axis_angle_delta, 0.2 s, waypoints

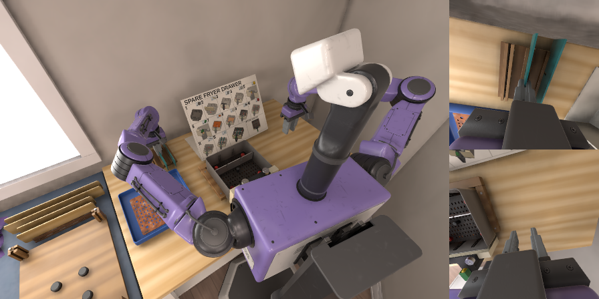R 419 -235 172, 0 0 -100, 17 -99 0, 28. L 635 319 45, 0 0 -100, 17 -98 0, 2. Base. Camera -137 299 796, 64 -26 -72, -39 -92 -1

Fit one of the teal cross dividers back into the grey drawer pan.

right position: 0.0 0.0 0.0; rotation: 0.02 0.04 -1.00 0.9
left position: -0.7 -0.5 4.5; rotation: -0.03 -0.11 -0.99 0.5; gripper: 0.0
base: 0.0 0.0 0.0
